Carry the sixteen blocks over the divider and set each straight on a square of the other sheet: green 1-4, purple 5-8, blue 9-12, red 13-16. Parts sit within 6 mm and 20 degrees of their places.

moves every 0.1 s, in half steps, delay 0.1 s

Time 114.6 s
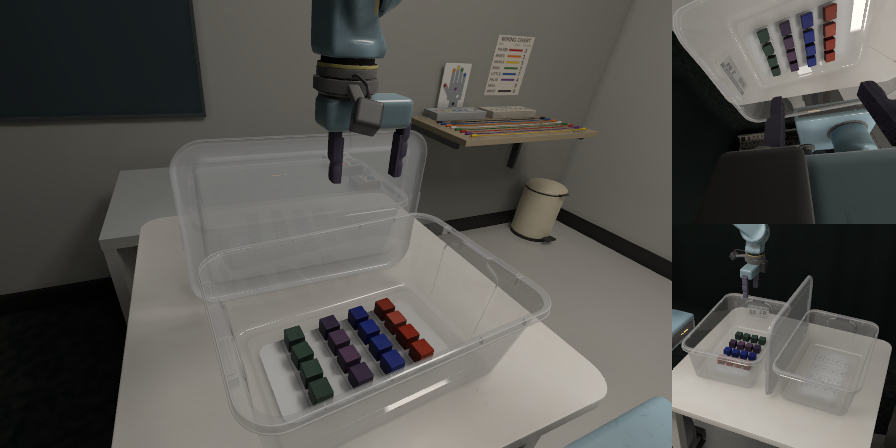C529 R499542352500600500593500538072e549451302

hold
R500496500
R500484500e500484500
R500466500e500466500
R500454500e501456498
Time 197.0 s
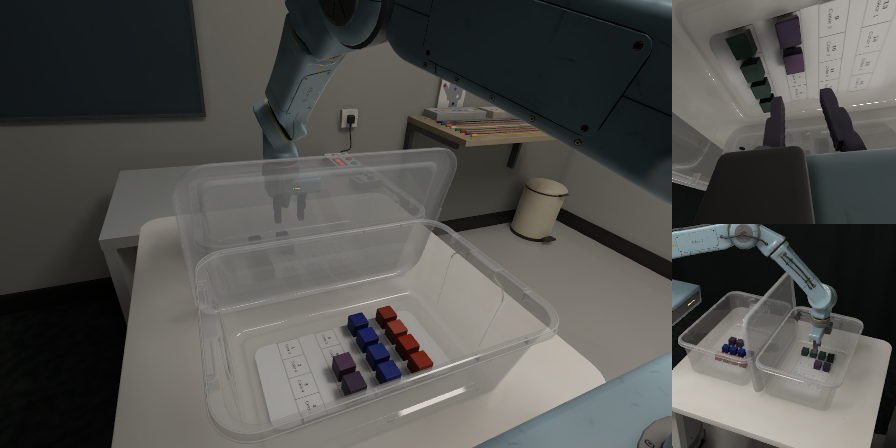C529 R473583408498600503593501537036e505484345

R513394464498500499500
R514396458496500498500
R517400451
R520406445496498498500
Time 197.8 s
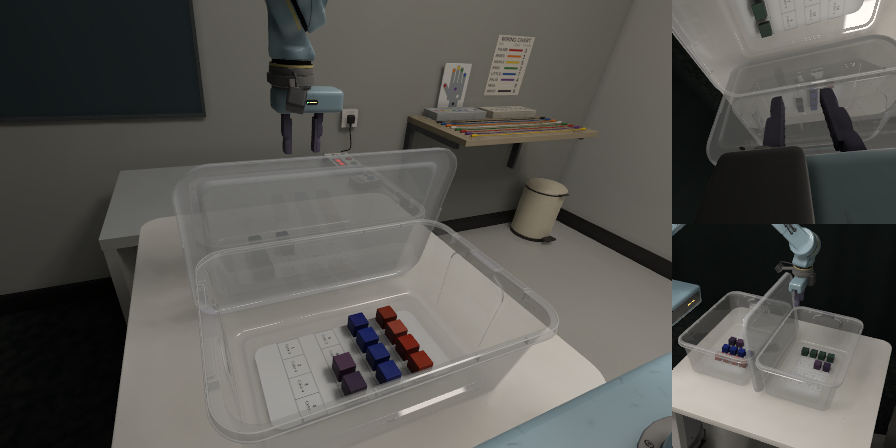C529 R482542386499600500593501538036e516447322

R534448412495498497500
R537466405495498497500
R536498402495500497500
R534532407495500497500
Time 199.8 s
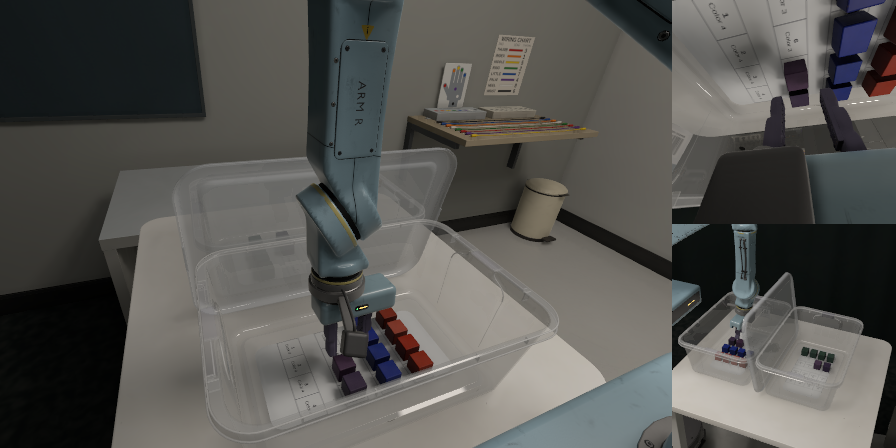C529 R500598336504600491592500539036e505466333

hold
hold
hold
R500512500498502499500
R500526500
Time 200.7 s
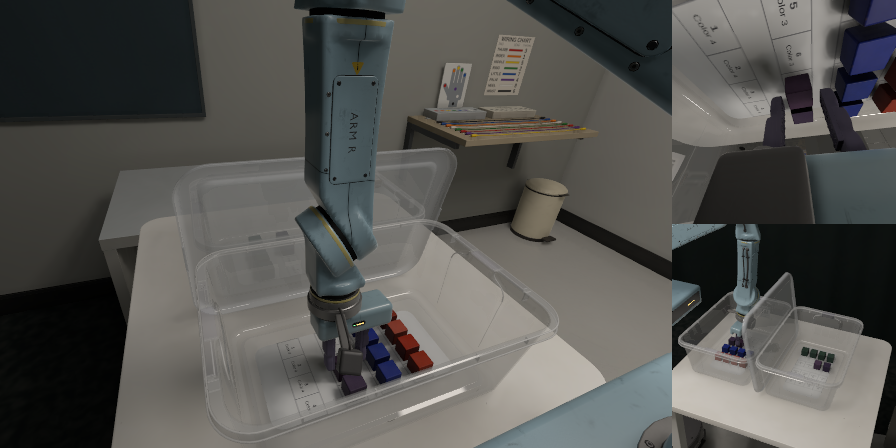C529 R500606336504599490593500537036e503474338

R504508502
hold
hold
R500500500500500500464
hold
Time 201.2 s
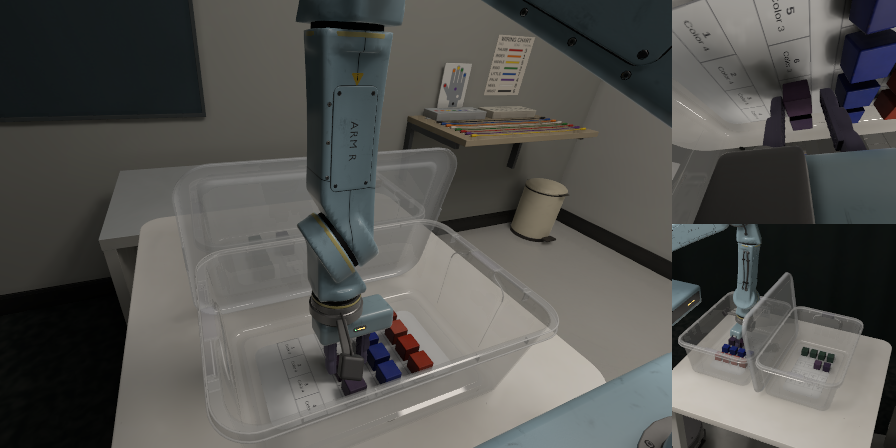C529 R501607336504599490593500537035e504475338

hold
hold
hold
hold
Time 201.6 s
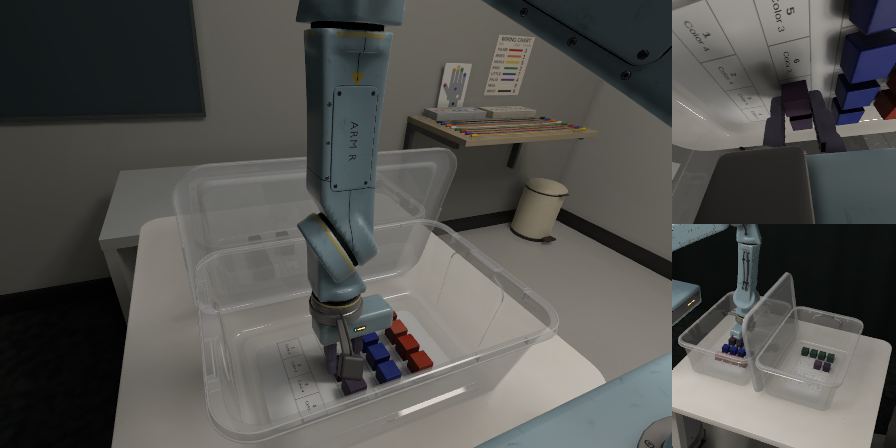C529 R501607336504599490593500537025e504475338

hold
hold
R500490500
R500476500
R500462500
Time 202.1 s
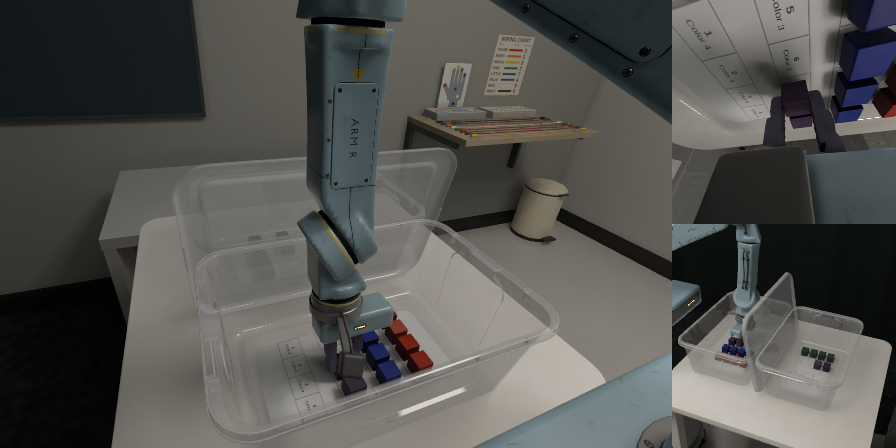C529 R501604336504599490593500537025e504473337

R500452500
R498432504
R497414507
R495400515
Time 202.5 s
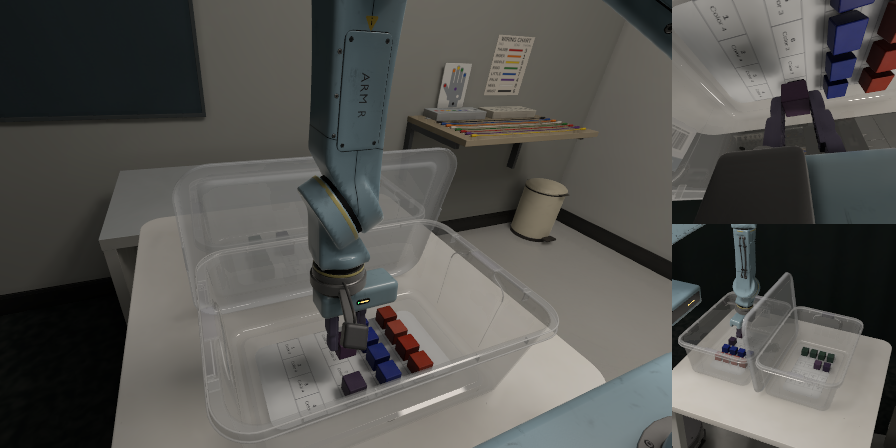C529 R500590337504599490593500537025e508459329

R493398519e522424431
R490394524e525428430
R490394526e532438438
R490398531e538446449
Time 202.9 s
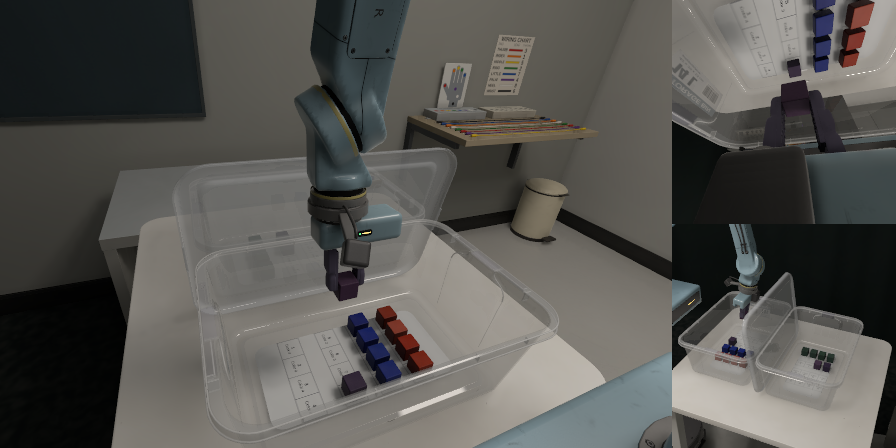C529 R499565342504599490593500537025e514444315

R489398532e539454457
R488398534e540460464
R487402536
R484404543
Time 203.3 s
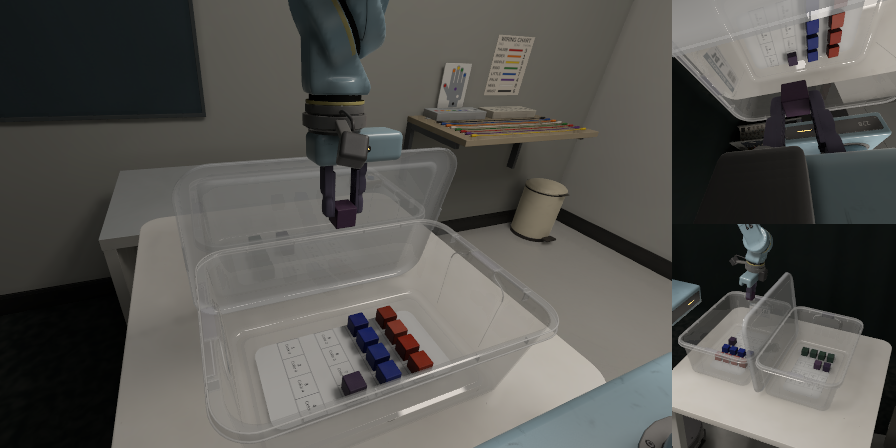C529 R497545349504599490593500537025e523434307

R479408552
R473424565
R468442580
R465478590
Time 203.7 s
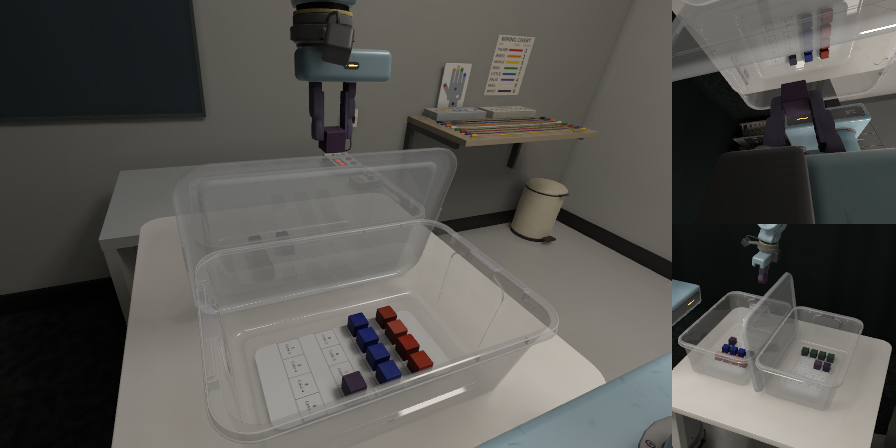C529 R490527365504599490593500537025e525434308

R463512595
R465546590
R471568579
R474580567
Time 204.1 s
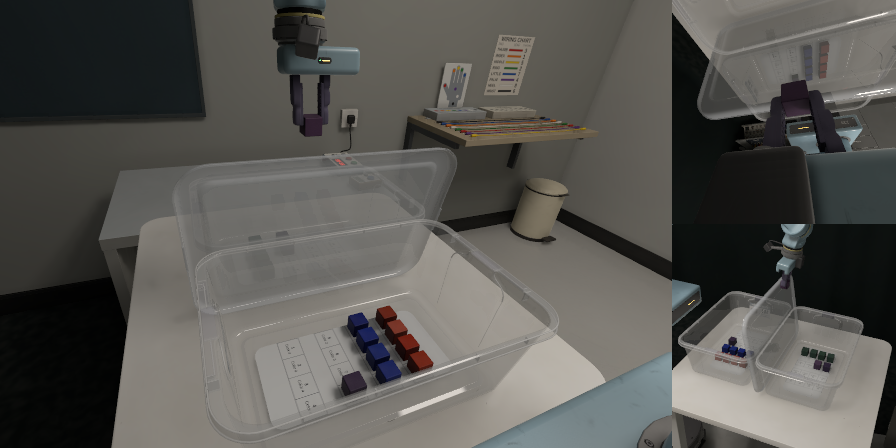C529 R484535381505599490593500537025e516447323

R477590562
R480594555
R480598550
R482602547
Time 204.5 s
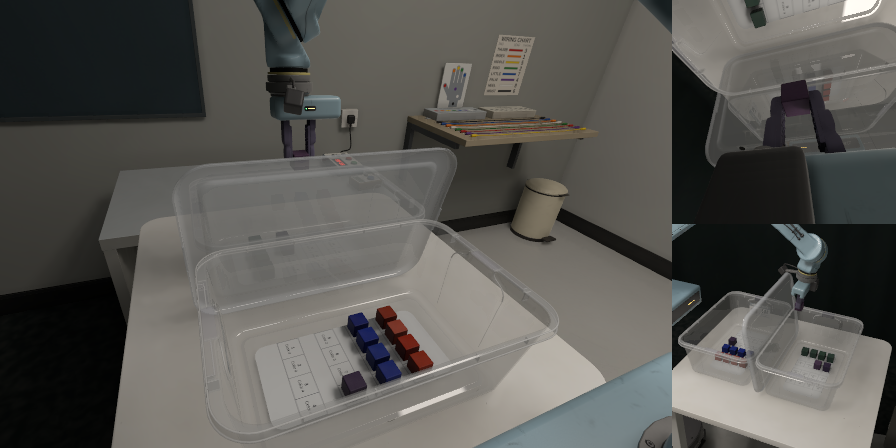C529 R479557394505599490593500537025e510464336

R484602541
R487604536
R489606532
R490604526
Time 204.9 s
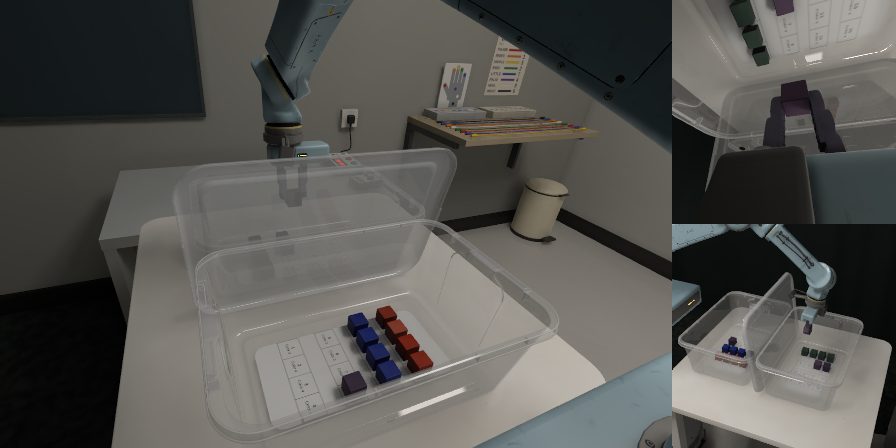C529 R476576401505599490593500538025e506482345

R495600520
R497582512
R498562504
R499540502
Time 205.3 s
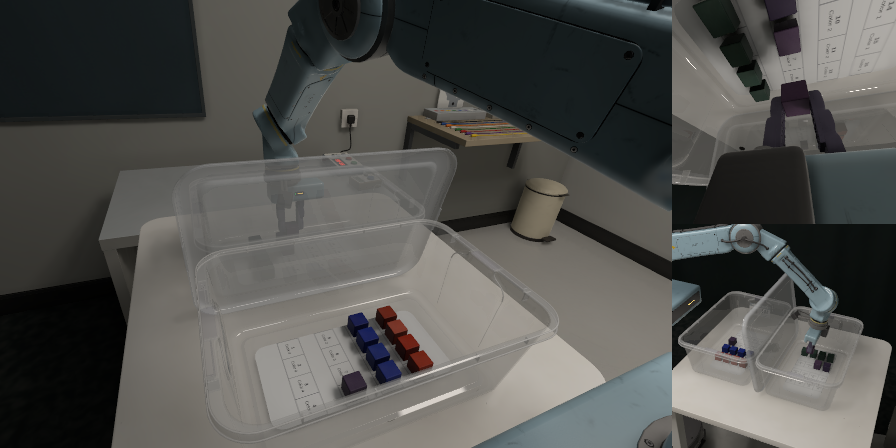C529 R476594404504599490593500538025e505497350

R500522500
R500508500
hold
hold
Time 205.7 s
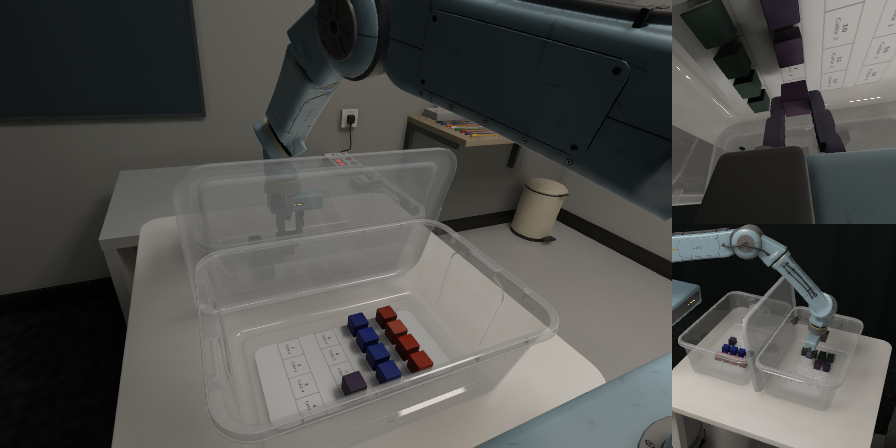C529 R476597404504599490593500537025e504499350

hold
hold
R500514500
R502528501
R502538501
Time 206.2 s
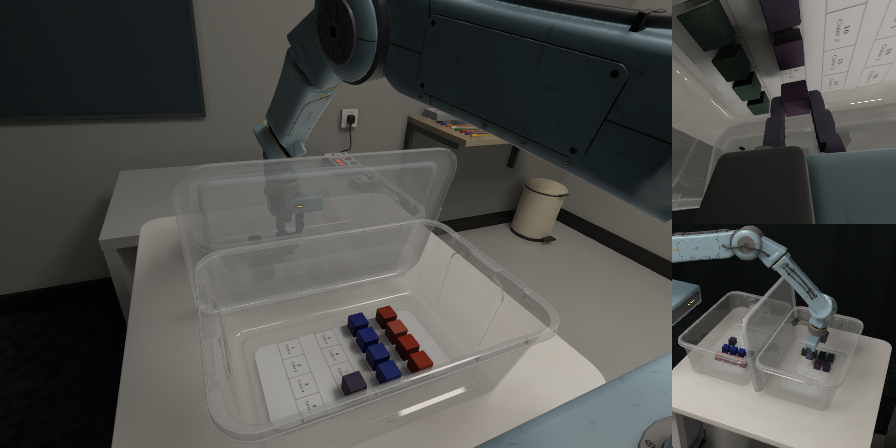C529 R476600404504599490593500538025e504501351

R500538500
R500530500
R500518500
hold
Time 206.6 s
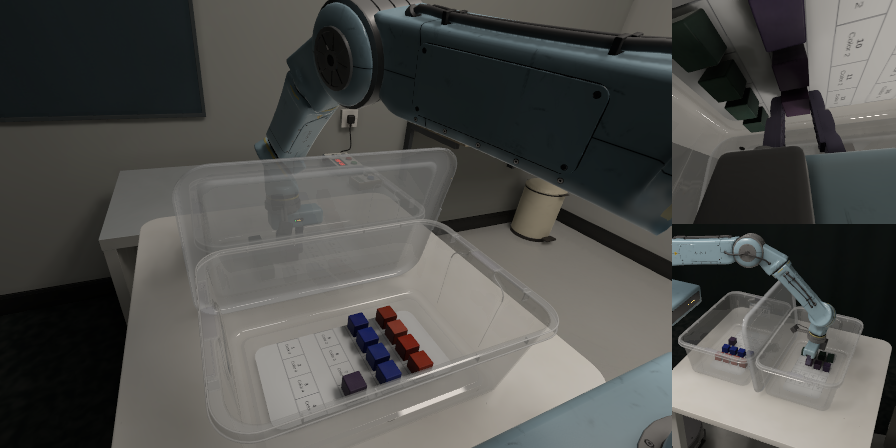C529 R476606404504599490593500537025e504507352

R500504500500500500511
hold
hold
hold
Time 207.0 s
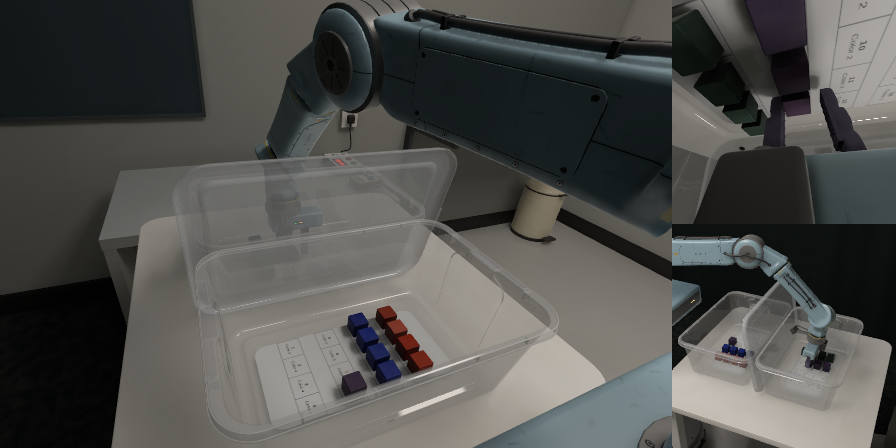C529 R476607404504599490593500537036e504507352

hold
hold
R498488499
R498474499e493478488
R498452499e494464488
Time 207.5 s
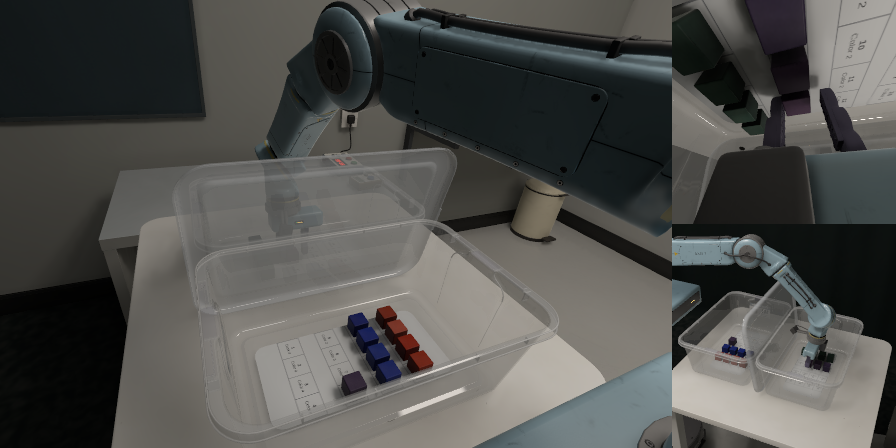C529 R475605404504599490593500537036e504505351

R498432495
R500408491
R503396484
R507390477498498499500
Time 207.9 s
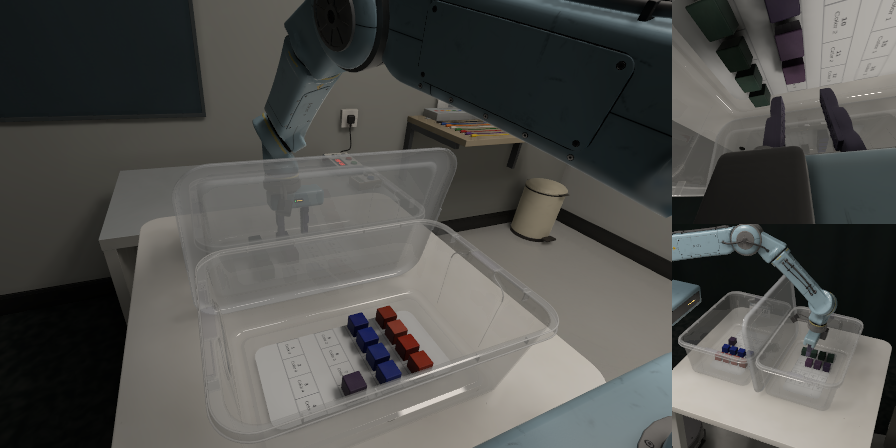C529 R475588403504599490593500537036e504489347

R511390472
R512392466496500498500
R514396462495500497500
R516396457495498497500
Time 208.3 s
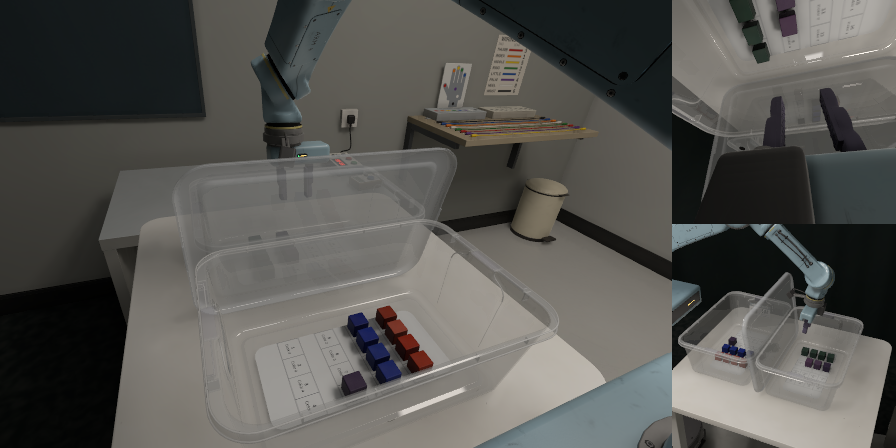C529 R478565396505599489593500538036e508470339

R520402450495498497500
R523404440493500497500
R523412434493500497500
R527422426493498497500
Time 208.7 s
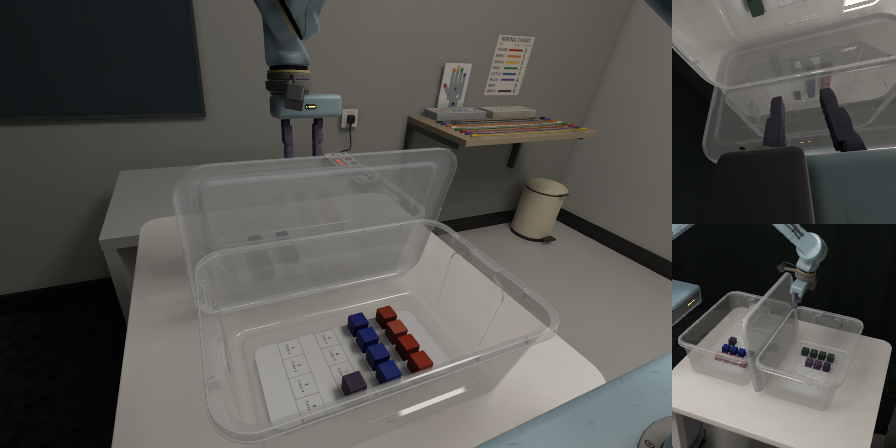C529 R482544385506599485592500538036e514453328

R533432414491498496500
R538460403489498495500
R538494403489498495500e523454444
R535532406491498496500
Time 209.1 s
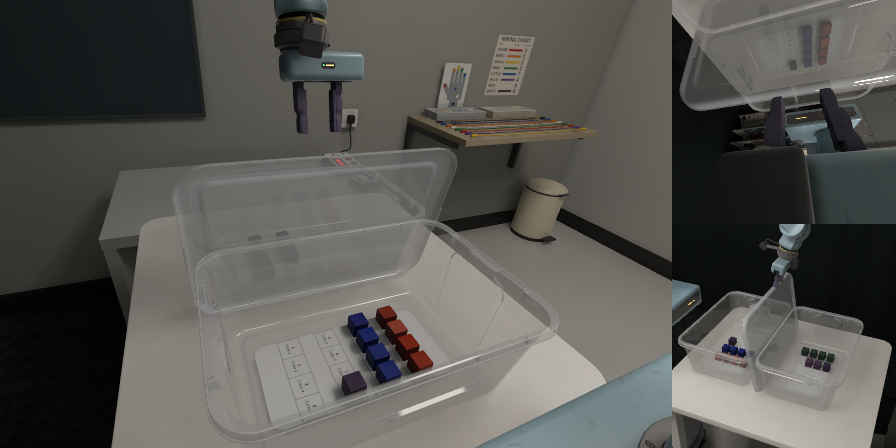C529 R490532366509597479592500539036e521440315

R532560411491498496500
R529578425491500496500
R526588433493500497500
R524592436495498497500
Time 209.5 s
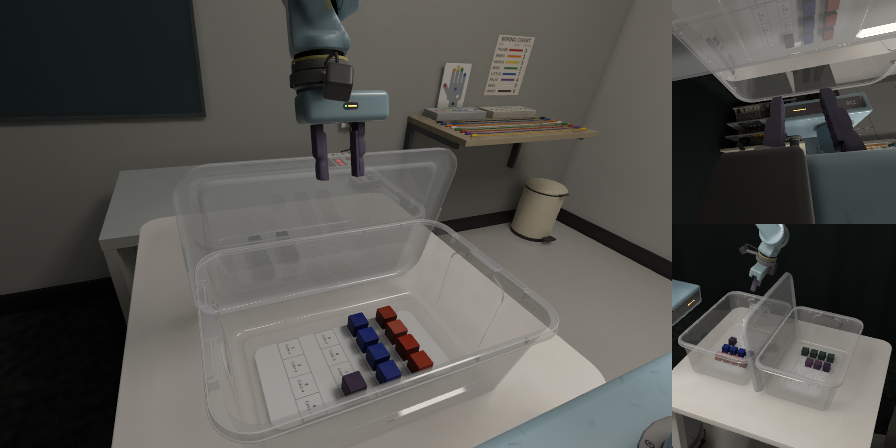C529 R496546348512596473592500540036e519440313

R523590442495498497500
R523592444495500497500
R523594442495500497500
R523592444
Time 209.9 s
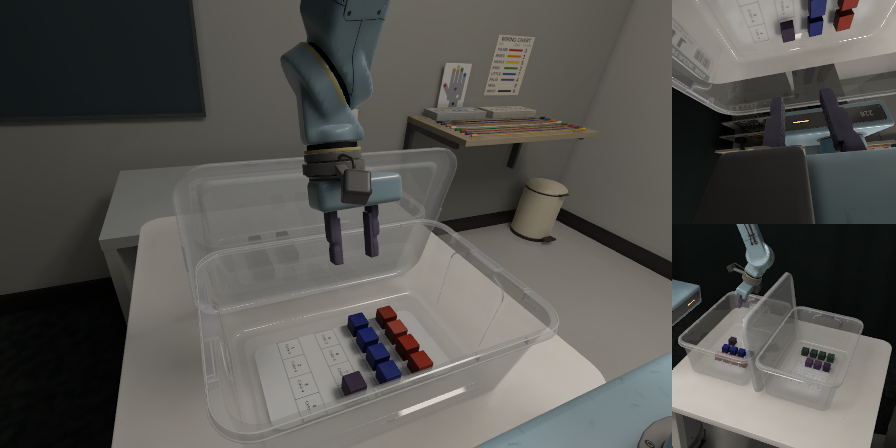C529 R502569333514594469591500541036e512448319

R520594450496500498500
R511594468496500498500
R503592490
R496570509498500499500
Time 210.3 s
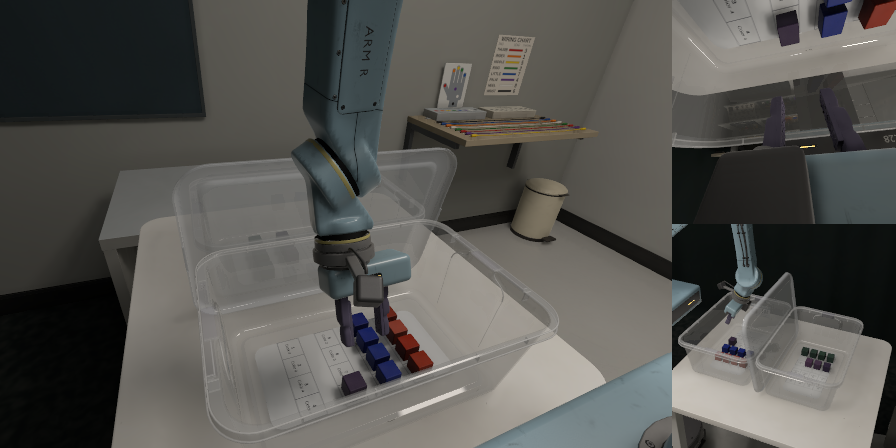C529 R505590326515593467591500541036e504463328

R491548518
R493528514
R497516505
R500508500
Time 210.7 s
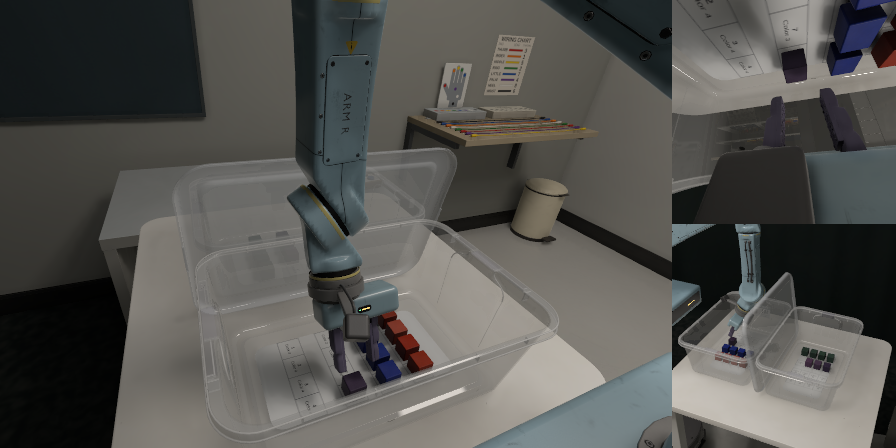C529 R503597328516593466591500541036e502470333

R500504500
hold
hold
hold
R500512500504500502500
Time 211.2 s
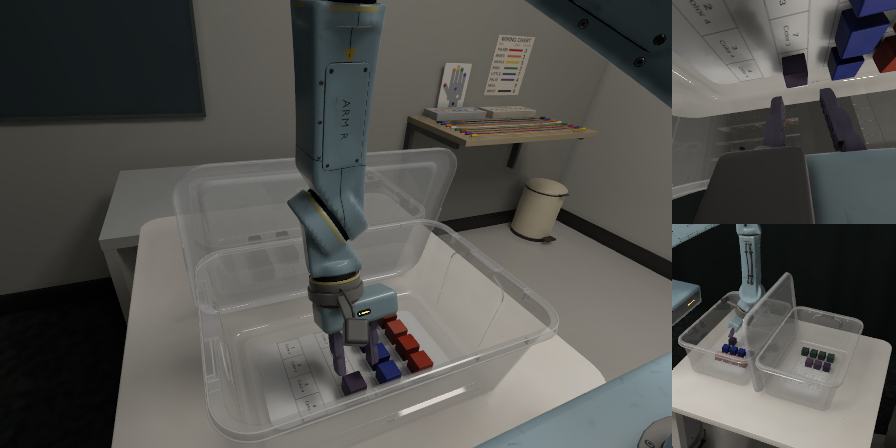C529 R503598328515593466591500541036e501470333

R500526500505502503500
R500536500504502502500
R500536500
R500528500502500501500
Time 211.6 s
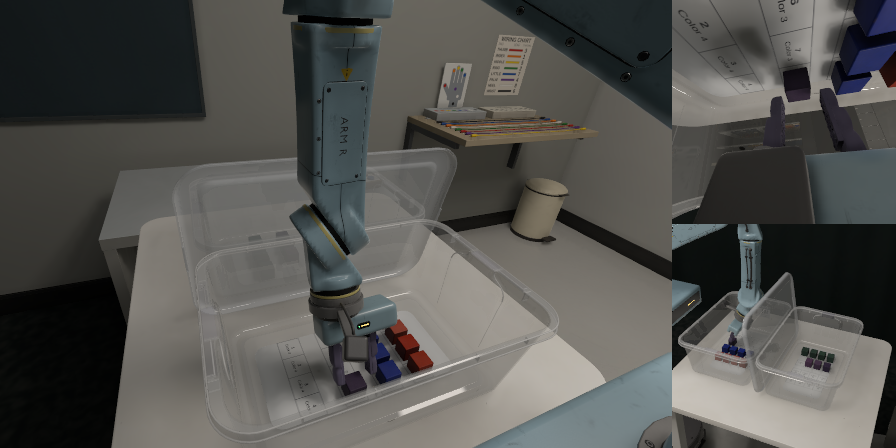C529 R503605328514594468592500540036e500476336

R504518502
R504508502
hold
hold
